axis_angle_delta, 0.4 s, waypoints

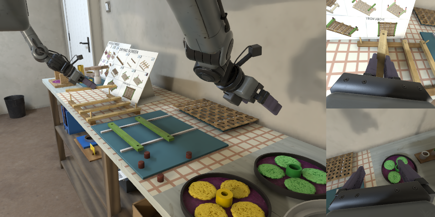R 599 -396 209, 82 -6 -57, -8 -100 0, 94. L 366 466 101, 77 -10 -63, -13 -99 1, 23. Base. Camera 50 -813 418, 48 81 -33, 86 -50 0

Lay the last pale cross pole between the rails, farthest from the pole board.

right position: 0.0 0.0 0.0
left position: 0.8 6.9 -1.7; rotation: 0.00 -0.01 1.00 11.2; gripper: 0.0
base: 0.0 0.0 0.0
